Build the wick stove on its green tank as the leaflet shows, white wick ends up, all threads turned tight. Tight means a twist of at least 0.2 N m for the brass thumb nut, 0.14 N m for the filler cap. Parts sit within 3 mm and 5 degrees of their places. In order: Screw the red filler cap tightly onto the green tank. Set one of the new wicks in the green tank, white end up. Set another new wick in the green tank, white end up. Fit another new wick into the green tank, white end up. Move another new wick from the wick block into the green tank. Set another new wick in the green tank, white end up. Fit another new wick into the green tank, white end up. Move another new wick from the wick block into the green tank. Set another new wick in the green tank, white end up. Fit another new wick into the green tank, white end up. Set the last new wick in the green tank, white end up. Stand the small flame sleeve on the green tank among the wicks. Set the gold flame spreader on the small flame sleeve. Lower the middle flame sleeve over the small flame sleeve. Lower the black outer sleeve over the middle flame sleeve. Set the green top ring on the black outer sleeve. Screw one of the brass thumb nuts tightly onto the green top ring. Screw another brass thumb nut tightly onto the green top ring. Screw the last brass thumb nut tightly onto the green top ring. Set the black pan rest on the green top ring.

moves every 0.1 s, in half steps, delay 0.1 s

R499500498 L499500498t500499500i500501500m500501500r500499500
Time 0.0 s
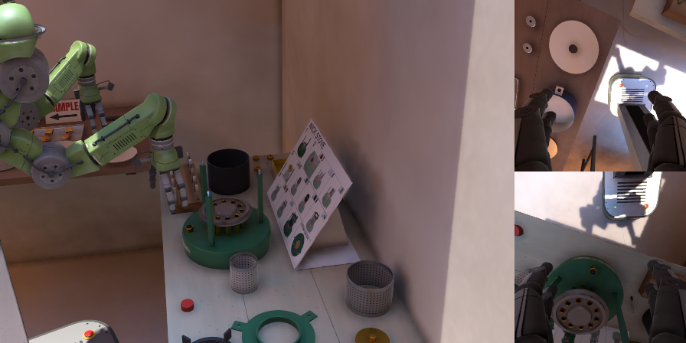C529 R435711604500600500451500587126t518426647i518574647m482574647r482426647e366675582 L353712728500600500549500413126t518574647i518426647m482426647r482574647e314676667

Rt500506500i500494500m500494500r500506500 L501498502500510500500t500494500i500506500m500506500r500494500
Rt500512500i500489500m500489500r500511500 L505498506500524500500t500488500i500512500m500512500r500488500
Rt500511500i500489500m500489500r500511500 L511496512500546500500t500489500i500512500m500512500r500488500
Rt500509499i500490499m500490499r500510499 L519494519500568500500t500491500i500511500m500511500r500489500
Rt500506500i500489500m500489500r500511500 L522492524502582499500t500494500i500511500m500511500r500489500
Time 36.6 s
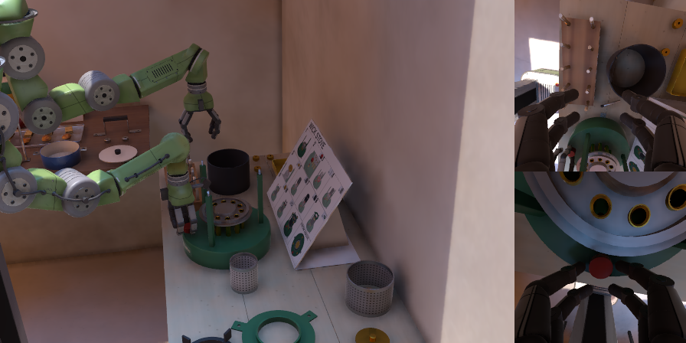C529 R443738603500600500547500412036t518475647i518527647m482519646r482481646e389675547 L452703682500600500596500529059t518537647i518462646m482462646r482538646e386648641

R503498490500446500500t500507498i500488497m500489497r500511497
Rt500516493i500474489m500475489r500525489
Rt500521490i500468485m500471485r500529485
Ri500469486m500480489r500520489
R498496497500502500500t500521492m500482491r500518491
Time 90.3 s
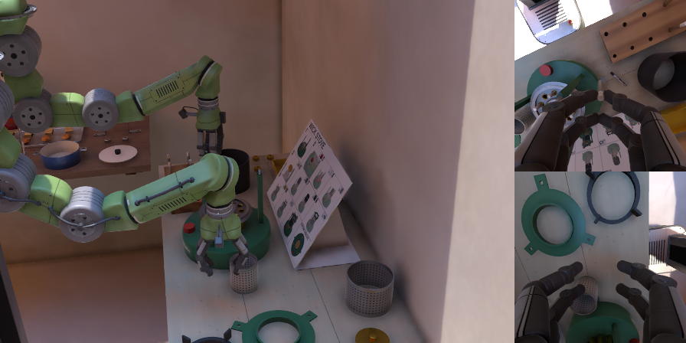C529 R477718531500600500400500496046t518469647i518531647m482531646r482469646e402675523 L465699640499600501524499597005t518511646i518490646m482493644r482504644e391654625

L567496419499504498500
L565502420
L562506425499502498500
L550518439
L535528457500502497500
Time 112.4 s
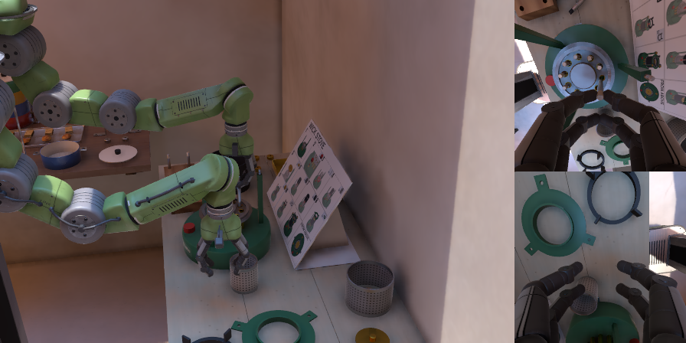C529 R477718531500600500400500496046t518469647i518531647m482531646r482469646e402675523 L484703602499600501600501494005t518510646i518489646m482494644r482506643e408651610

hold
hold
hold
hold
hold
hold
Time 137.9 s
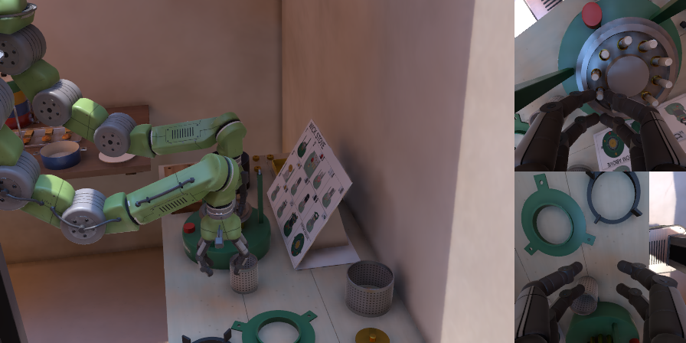C529 R477718531500600500400500497049t518467647i518532647m482532646r482468646e402676523 L480723596500600500537500593008t518511646i518487646m482492644r482507644e403666608

R520514555500520500500t500485500i500516500m500516500r500484500 L500450527500510500500t500504500i500496500m500497500r500504500
R527520574500528500500i500511500 L499452553500520500500t500504500i500497500m500496501r500505501
R532524588500532500500 L497470581500528500500m500495501r500506501
R533526592499534498500 L497492601500536500500t500502500m500495502r500505502
R528524583500532497500 L497504611501540502500m500496501r500504501
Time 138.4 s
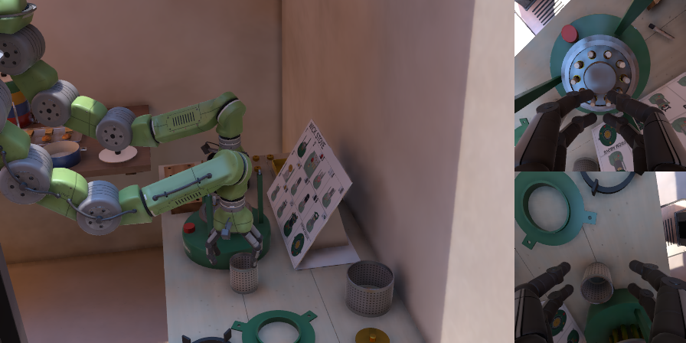C529 R484724548499600500402499518081t518451647i518548647m482549646r482451647e409674529 L480713609500600500551500586016t518516646i518483646m482487645r482513645e403664612

R523522570500528497500 L498504616500544500500m500497501r500503501
R515522544502518499500 L494504614500544500500
R505522521502508499500 L488504613502544499500
R499516506 L478504610502542499500
L467506608502542499500
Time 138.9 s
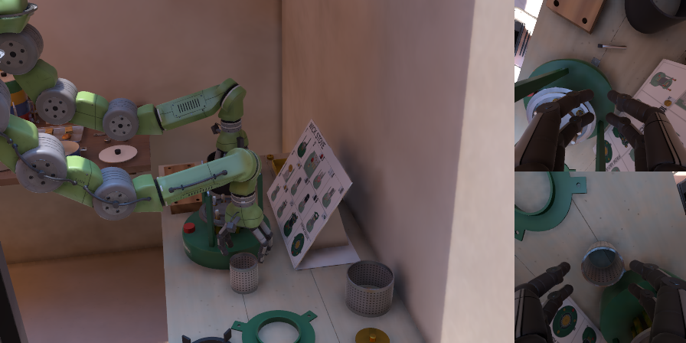C529 R489731561500600500406500535081t518451647i518549647m482549646r482451646e415670536 L478715642500600499582500557017t518517646i518483646m482484646r482516646e402663627

L459508607503544500500
L456508606503544500500
L458506605500542500500
L460508598500540500500
L469504577502532499500
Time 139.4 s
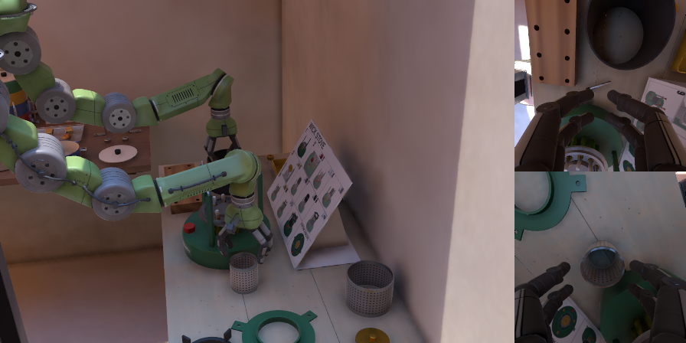C529 R489731561500600500406500535081t518451647i518549647m482549646r482451646e415670536 L469717667500600499597500526017t518517646i518483646m482484646r482516646e398663636

L476502552503522500500
L486500525
L495498506502504499500
hold
L498498497500500500500
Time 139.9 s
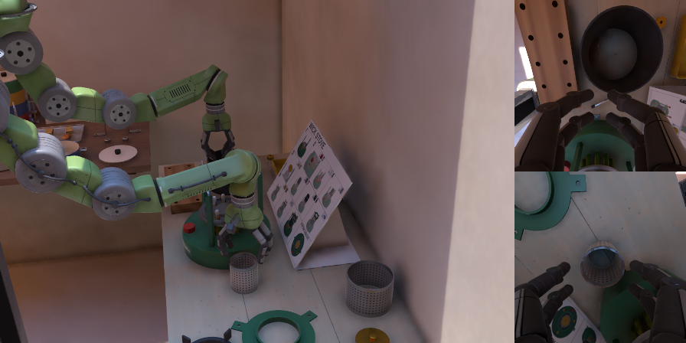C529 R489731561500600500406500535081t518451647i518549647m482549646r482451646e415670536 L465718677500600500599500512017t518517646i518483646m482484646r482516646e396662642

hold
R496500498
R492506496
R488512494
R491518494
R495522496
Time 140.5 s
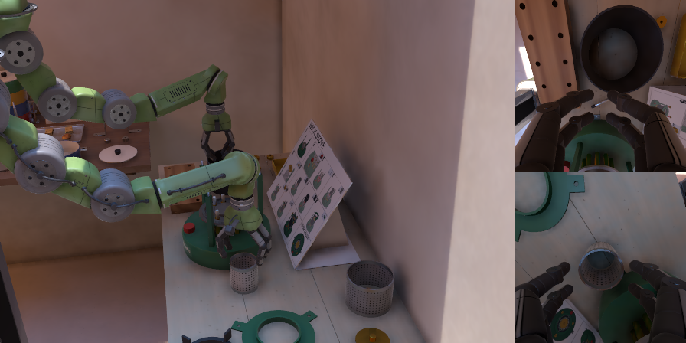C529 R488732561500600500406500535081t518451647i518549647m482549646r482451646e414671536 L465718677500600500599500512017t518517646i518483646m482484646r482516646e396662642

R499524498
R499522498t500504500i500497500m500497500r500503500
R499514498t500509500i500492500m500491500r500509500
R496508498t500512500i500488500m500488500r500512500
R496504498t500509500i500488500m500488500r500512500
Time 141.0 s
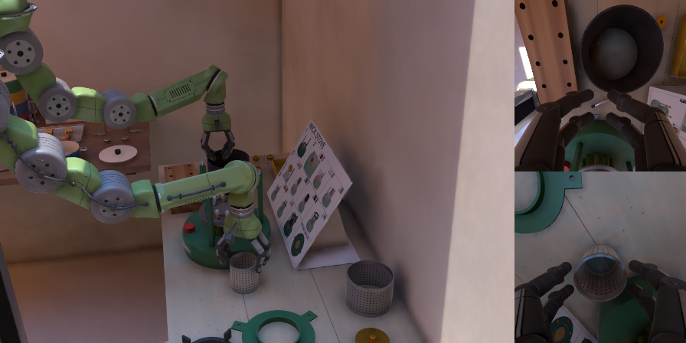C529 R488738560500600500406500535075t518455647i518546647m482546646r482454646e414672536 L465718677500600500599500512017t518517646i518483646m482484646r482516646e396662642

Rt500501500i500497500m500497500r500503500
Rt500506499i500490499m500490499r500510499
R498500497t500514497i500480496m500480496r500520496
Rt500519496i500473494m500473494r500527494
R499500498
Rm500475494
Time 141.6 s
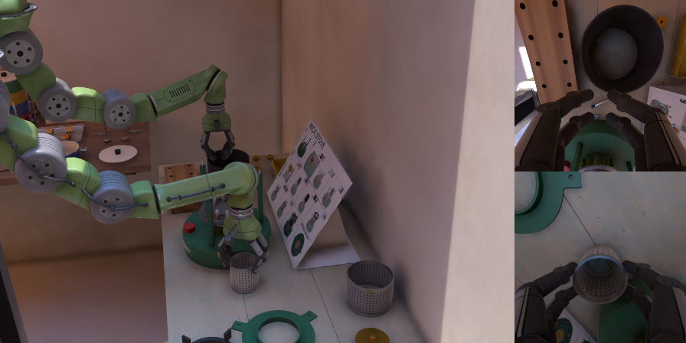C529 R487739560500600500406500535058t518463646i518537646m482537646r482463646e414672536 L465718677500600500599500512017t518517646i518483646m482484646r482516646e396662642

hold
Ri500475494
hold
R496500498
hold
hold
R498500497
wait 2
R497482500
R495458506
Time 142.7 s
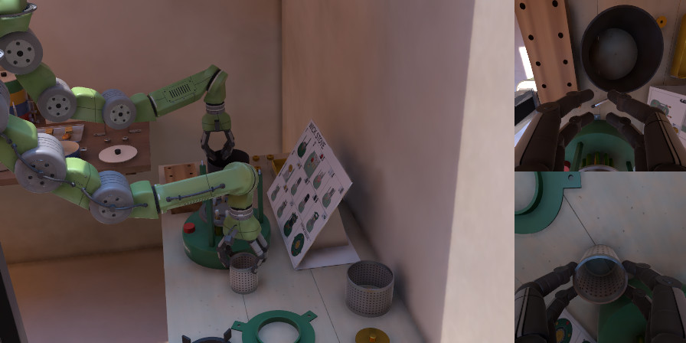C529 R487739560500600500406500535058t518463646i518537646m482537646r482463646e414672536 L465718677500600500599500512017t518517646i518483646m482484646r482516646e396662642

R494426519
R489406533
R485396543
R482394553
R482396557
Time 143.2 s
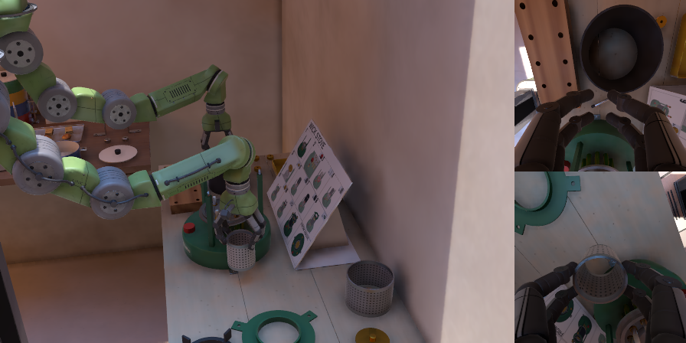C529 R485721567501600500406500535058t518463646i518537646m482537646r482463646e413670539 L465718677500600500599500512017t518517646i518483646m482484646r482516646e396662642

R482400560
R479406567
R477418574
R474450586e503450548 Le503500500
R469486597e498466551
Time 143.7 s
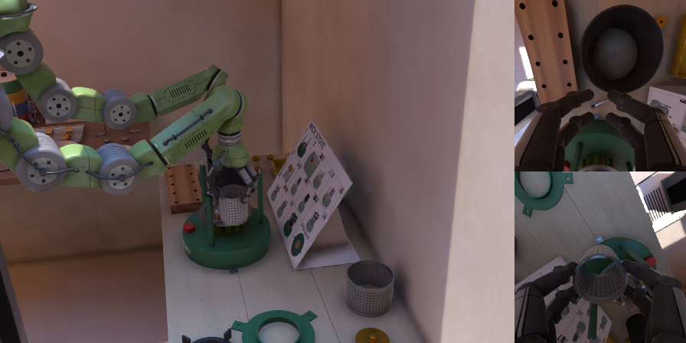C529 R481696584500600500406500535058t518463646i518537646m482537646r482463646e416659548 L465718677500600500599500512017t518517646i518483646m482484646r482516646e396662642

R469512600e495482551
R470526591 Le503494500
R478528565
R487526537
R494516512
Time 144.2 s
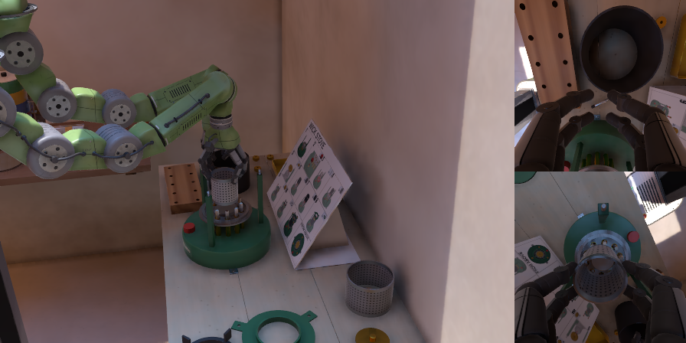C529 R474699607500600499406500535058t518463646i518537646m482537646r482463646e415653561 L465718677500600500599500512017t518517646i518483646m482484646r482516646e396662642

hold
hold
R496498495502500499500
R498498497
hold
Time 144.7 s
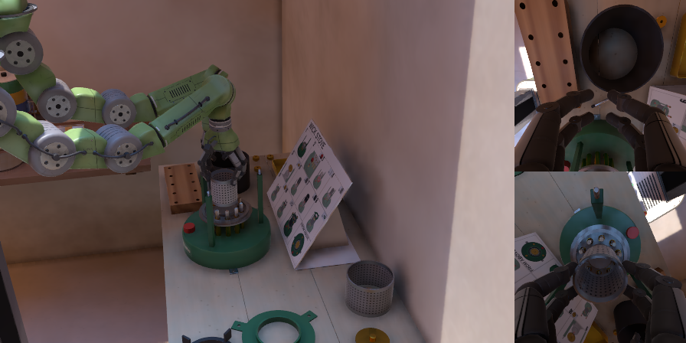C529 R474701609500600500406500535058t518463646i518537646m482537646r482463646e414654561 L465718677500600500599500512017t518517646i518483646m482484646r482516646e396662642

hold
R498506497
R499514496
R499522496
R498524497
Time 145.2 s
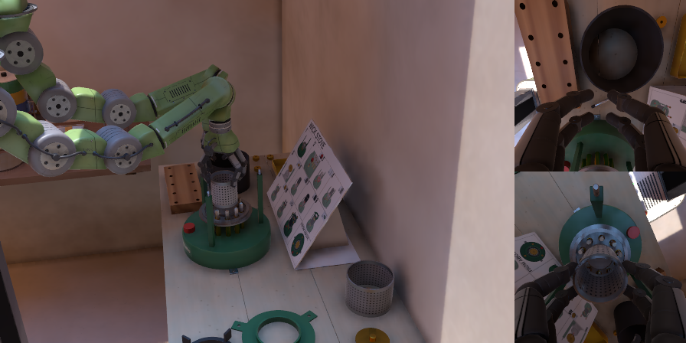C529 R474703609500600500406500535058t518463646i518537646m482537646r482463646e414655561 L465718677500600500599500512017t518517646i518483646m482484646r482516646e396662642

R498522497
R498518497
R498516497
R498514497
hold
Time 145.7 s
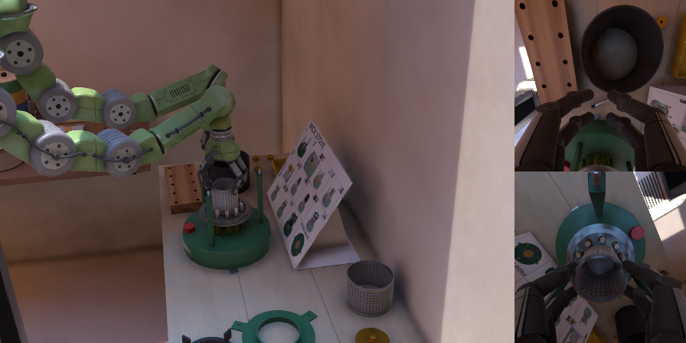C529 R474709609500600500406500535058t518463646i518537646m482537646r482463646e414657561 L465718677500600500599500512017t518517646i518483646m482484646r482516646e396662642

hold
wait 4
R496498495
hold
hold
hold
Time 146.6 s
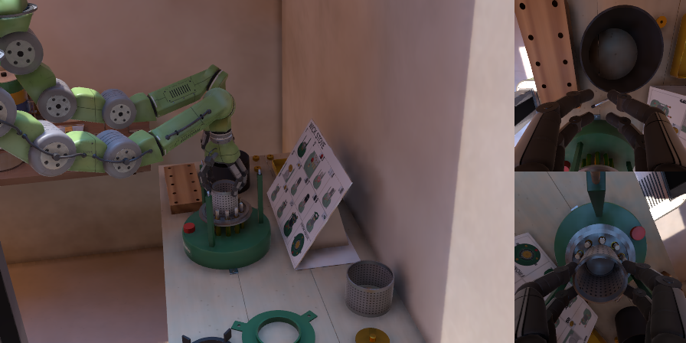C529 R474710609500600500406500535060t518462646i518538646m482537646r482462646e414657561 L465718677500600500599500512017t518517646i518483646m482484646r482516646e396662642

Rt500509499i500487498m500487498r500513498
R498500497t500501500i500499500m500499500r500501500
Rt500499500i500501500m500501500r500499500
R498496497t500498500i500501500m500501500r500499500
R498480497t500498500i500502500m500502500r500498500
R500460493t500498500i500502500m500502500r500498500
R501444474500502500500t500492500i500509500m500509500r500491500
R503438450500504500500t500491500i500510500m500510500r500490500 L498496497
R506438426500506500500i500508500m500508500r500492500
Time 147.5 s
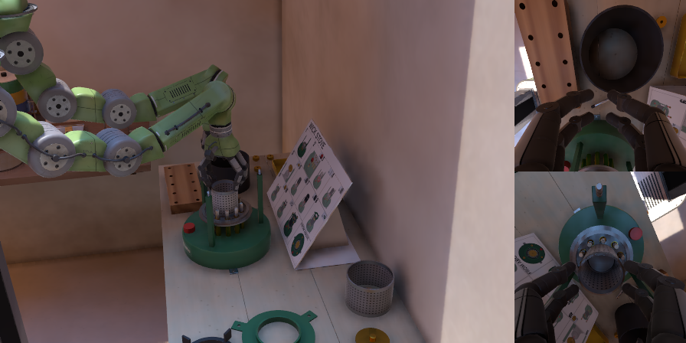C529 R474702606500600500407500536072t518455646i518544647m482544646r482456647e414656558 L465718677500600499599500512017t518517646i518483646m482484646r482516646e396662642

R507440408498506501500
R511452396498508501500i500501500r500499500
R512470390498508501500t500504500i500497500m500496500r500503500
R512496387500508503500t500510500i500491500m500491500r500509500
R512518390500508503500t500512500i500488500m500487500r500512500
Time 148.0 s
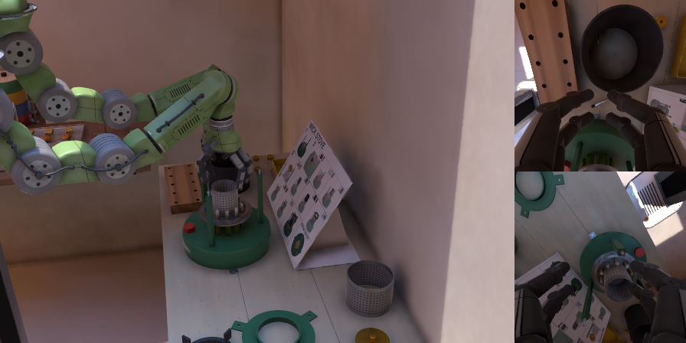C529 R477690584501600500409501541081t518451646i518549647m482549646r482451646e413655548 L465718677500600499599500512017t518517646i518483646m482484646r482516646e396662642

R511542393498508501500i500488500m500488500r500512500
R510556401497508500500t500509500i500488500m500488500r500512500
R509566407498508501500t500511500i500488500m500488500r500512500
R510568409500508500500t500511500i500488500m500488500r500512500
R510568409499506498500t500505500i500497500m500497500r500503500
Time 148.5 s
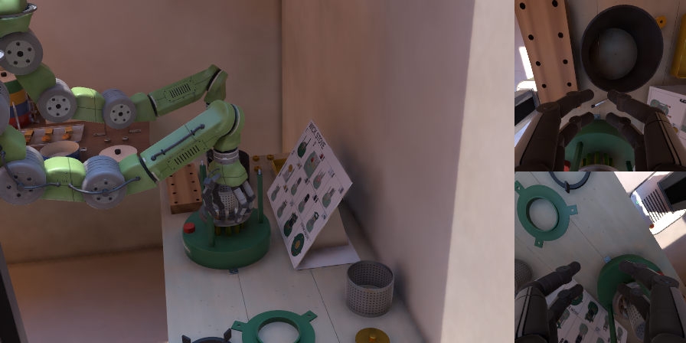C529 R480701558500600500412500547048t518468646i518532647m482531646r482468647e411663535 L465718677500600500599500512017t518517646i518483646m482484646r482516646e396662642

R508568410499506498500t500505499i500491498m500492498r500508498
R508568413500506500500t500502500i500498500m500498500r500502500
R507564418500506500500t500502500i500496500m500497500r500503500
R506548434499506498500t500509498i500488497m500488497r500512497
R504532455t500501500i500499500m500500501r500500501
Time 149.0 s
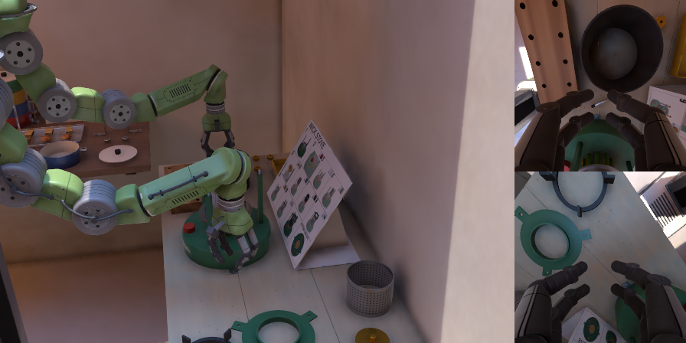C529 R483721534499600501415499553031t518476646i518523646m482523646r482477646e408673524 L465718676500600500599500512017t518517646i518483646m482484646r482516646e396662642

R501514477t500506499i500491498m500491498r500509498
Rt500498502i500505502m500505502r500496502
Rt500499501r500497501
Rt500497501
hold
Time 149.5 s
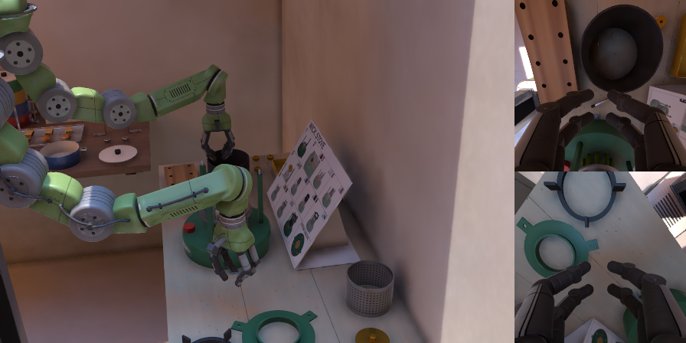C529 R484724530500600500416500554024t518479647i518519646m482519646r482481646e407674523 L465718676500600500599500512017t518517646i518483646m482484646r482516646e396662642

hold
hold
R498498501
hold
hold
hold
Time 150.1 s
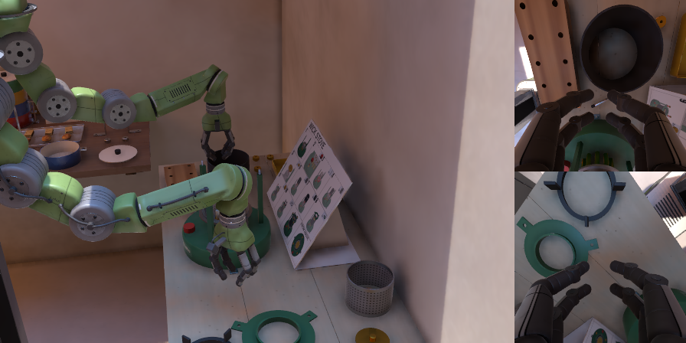C529 R484724530500600500416500554027t518478647i518522647m482522647r482478647e407674523 L465718676500600500599500512017t518517646i518483646m482484646r482516646e396662642

B502497502
B506491510
B513481521
B521470532
B528461540
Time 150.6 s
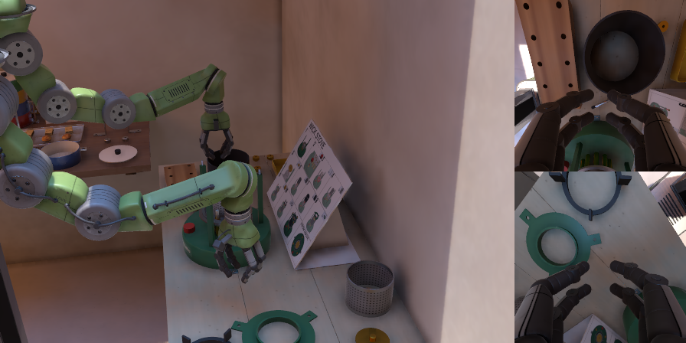C529 R488723532501600500414501550027t518478647i518522647m482522647r482478647e412674522 L464718678501600499599500516017t518517646i518483646m482484646r482516646e397662640

B533454548
B537450553
B540447557
B540447558
B539448557
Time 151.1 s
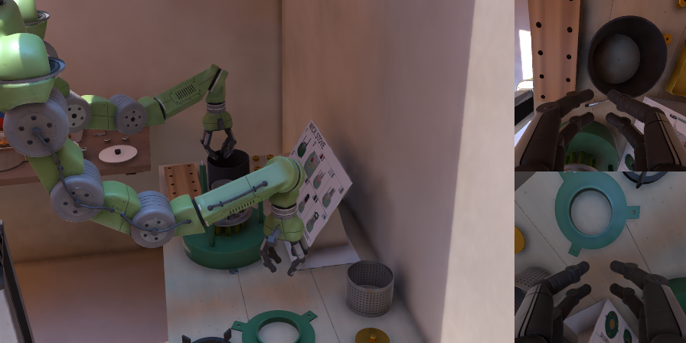C529 R516724539500600500406500534027t518478647i518522647m482522647r482478647e440674516 L466718678500600500594500534017t518517646i518483646m482484646r482516646e405662631

R496498501 B536452553
B532457547
B526464539
B520472529
B512482518
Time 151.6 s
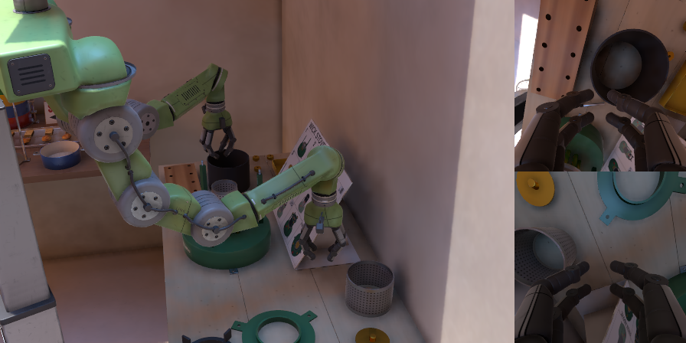C529 R539724552500600500401500517027t518478647i518522647m482522647r482478647e469674516 L465718680500600500587500550017t518517646i518483646m482484646r482516646e414662622

B505492508
hold
hold
hold
hold
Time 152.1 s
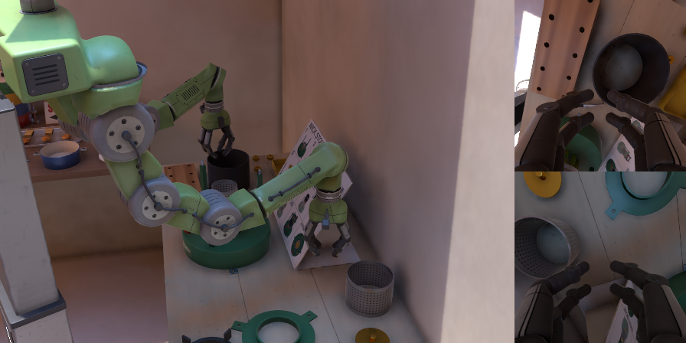C529 R540723554500600500401500515027t518478647i518522647m482522647r482478647e474674516 L464718681501600500586500552017t518517646i518483646m482484646r482516646e415662621

hold
hold
hold
hold
hold
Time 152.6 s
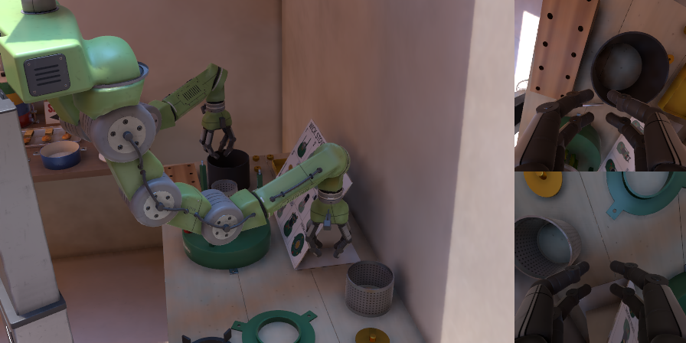C529 R541724554500600500401500515027t518478647i518522647m482522647r482478647e474674517 L465718681500600500586500552017t518517646i518483646m482484646r482516646e416662621

hold
R499482498
R500466497
R500446497
R501440492
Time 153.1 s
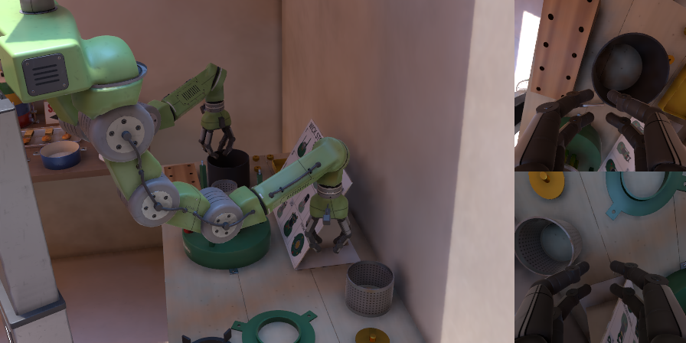C529 R541719554500600500401500515027t518478647i518522647m482522647r482478647e475673517 L465718681500600500586500552017t518517646i518483646m482484646r482516646e416662621

R507458480500502500500
R517488463500504500500
R530516443500508500500
R540532429500510500500
R544542418500510500500
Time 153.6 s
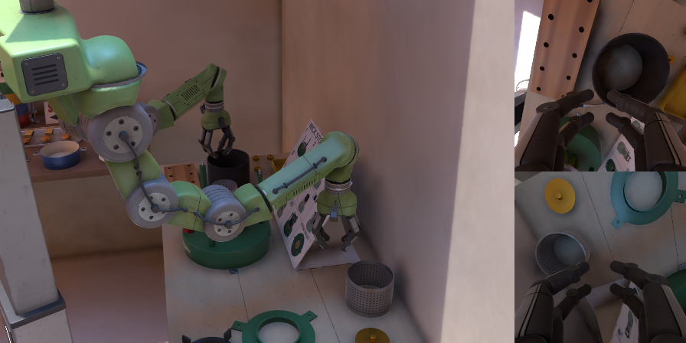C529 R546715545501600500402500519027t518478647i518522647m482522647r482478647e477671514 L465718681500600500586500552017t518517646i518483646m482484646r482516646e416662621

R545546415500510500500
R545544415500510500500
R544546418500510500500
R542552422499512498500
R539560427499512498500
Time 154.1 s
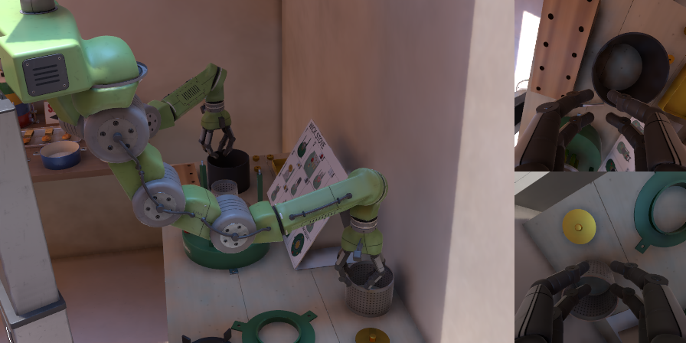C529 R558727524499600500404499528027t518478647i518522647m482522647r482478647e483672506 L465718681500600500586500552017t518517646i518483646m482484646r482516646e416662621

R534566435499510498500
R527566446499508498500
R517556465500506497500
R507542482500504497500
R501522494
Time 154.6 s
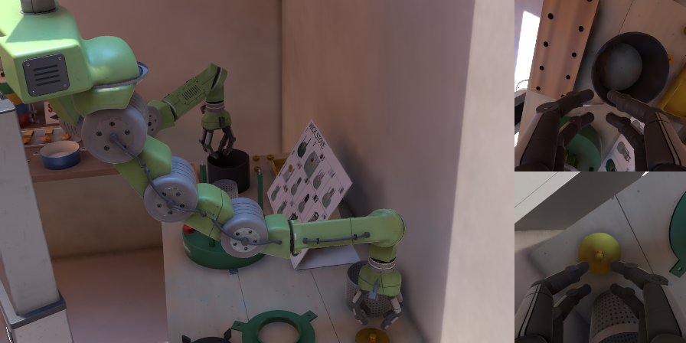C529 R566744510499600500406499535028t518478647i518522647m482522647r482478647e490671501 L465718680500600500586500552017t518517646i518483646m482484646r482516646e416662621

hold
hold
hold
hold
hold
R496504498
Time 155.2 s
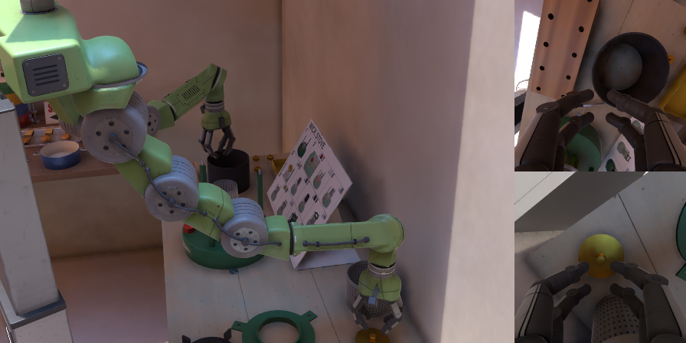C529 R566745510500600500407500535028t518478647i518522647m482522647r482478647e490671501 L465718681500600500586500552017t518517646i518483646m482484646r482516646e416662621

R493512498
R493514498
R496512498t500503500i500497500m500497500r500503500
R499514498t500509500i500491500m500492500r500508500
R497518500t500502499i500498499m500498499r500502499
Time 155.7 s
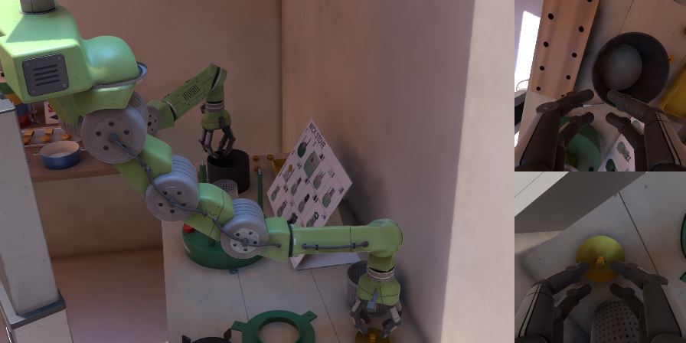C529 R565749510500600500407500535025t518479647i518520647m482520647r482480647e490671501 L465718681500600500586500552017t518517646i518483646m482484646r482516646e416662621

R497512500t500506498i500491497m500491497r500509497
R497504500t500504500i500496500m500496500r500504500
Rt500503501i500497501m500497501r500503501
Rt500497501i500503501m500498501r500502501
Rt500502499i500496498m500498499r500502499
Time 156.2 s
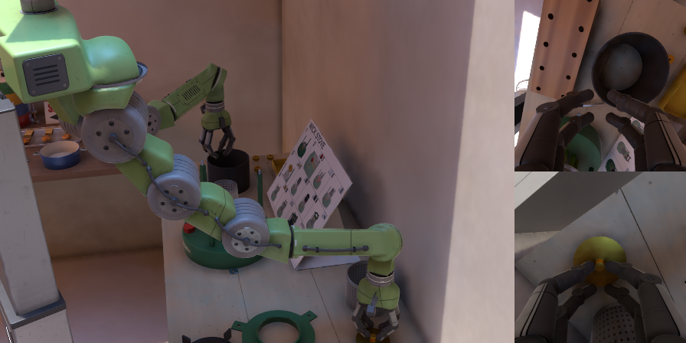C529 R565751510500600500407500535013t518485647i518515647m482513646r482487646e490671501 L465718681500600500586500552017t518517646i518483646m482484646r482516646e416662621

Rt500508497i500488496m500490496r500510496
Rt500515494i500480492m500483492r500517492
R499498498t500514494i500481492m500484493r500516493
R497496500t500514494 L496498501
R494482502i500481492 L483498510500508500500
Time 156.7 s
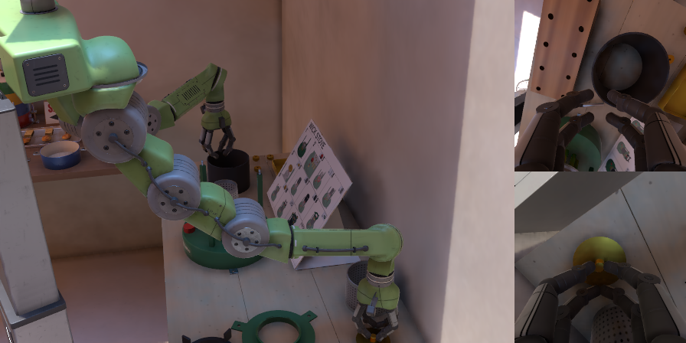C529 R565751510500600500406500535010t518487646i518512646m482506643r482494643e490671501 L465718681500600500586500552017t518517646i518483646m482484646r482516646e416662621

R490464507 L468498524500516500500
R478442521 L447498543500526500500
R464426539 L432498557500532500500
R452420553 L436498552500528500500
R445424560 L453498537502520499500
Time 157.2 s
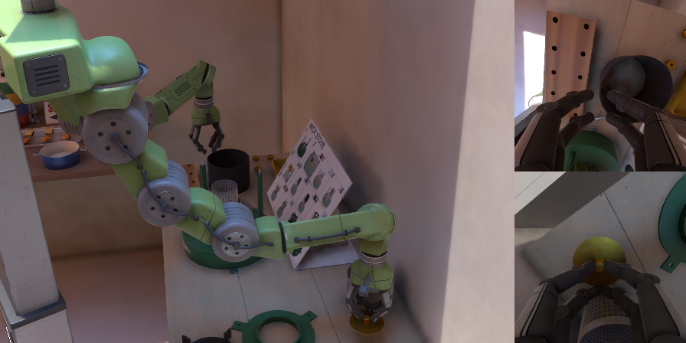C529 R561738515501600500407501536009t518487646i518512646m482506643r482494643e485674502 L454718690500600499594500534017t518517646i518483646m482484646r482516646e412660625

R439436566 L476498518502512499500
R436448572
R432460577
R431464578
R429466579
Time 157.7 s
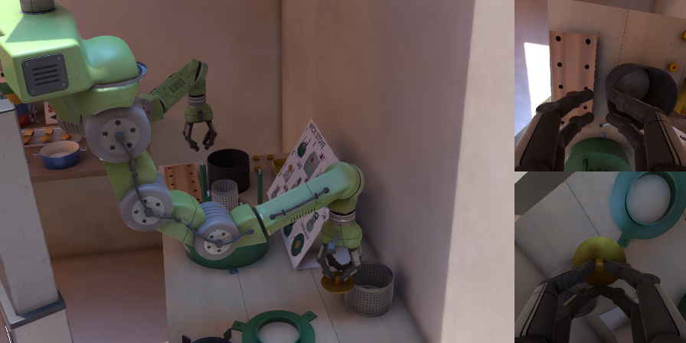C529 R544724534501600500407501536009t518487646i518512646m482506643r482494643e474677507 L450718694501600500596499527017t518517646i518483646m482484646r482516646e410659627

R427466580
R426466579
R428464577
R431466578
R431466578
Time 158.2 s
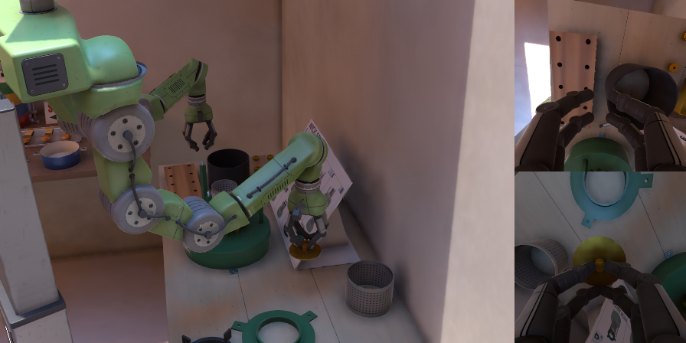C529 R526715555501600500407501535009t518487646i518512646m482506643r482494643e465677513 L449718694501600500596499527017t518517646i518483646m482484646r482516646e410659627

R432466577
R429466576
R429466576
R431464575
R431464575
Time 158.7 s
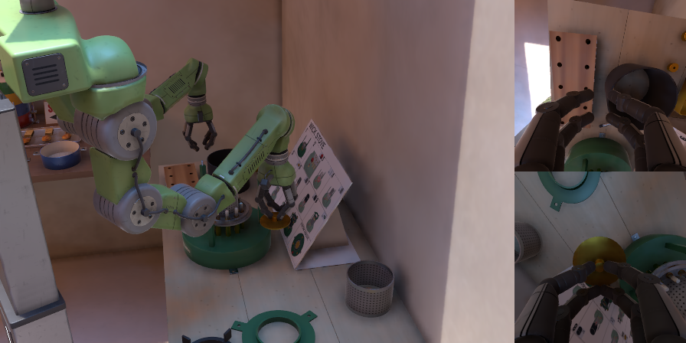C529 R508707576501600500407501535009t518487646i518512646m482506643r482494643e460673521 L450718694501600500596500527017t518517646i518483646m482484646r482516646e410659627

R431464575
R429466576
R429470576
R429478576
R429484576
